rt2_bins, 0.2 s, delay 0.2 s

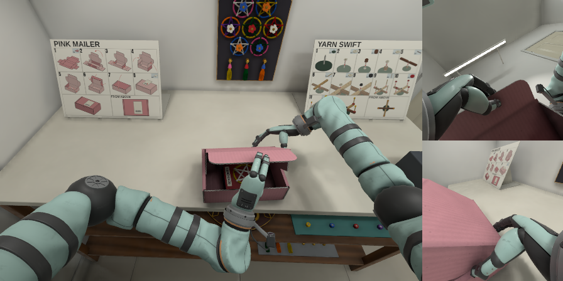R 578 -174 849, -59 43 -68, 71 68 -18, 81, tips 13 -8 102, 17 86 105, 3 90 105. L 455 -115 968, 93 -37 1, 1 0 -100, 0, tips 14 -37 103, 19 -47 105, 4 -45 105. Base. Head 0 35. Camera 176 0 1318, 70 0 -72, 0 -100 0

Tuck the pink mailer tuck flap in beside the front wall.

0 128 128 128 128 128 128 38 128 128 128 128 128 128 128 128 128 133 128 118 128 126 128 255 128 129 129 128 128 128 128 129 128 128 128 128 128 128
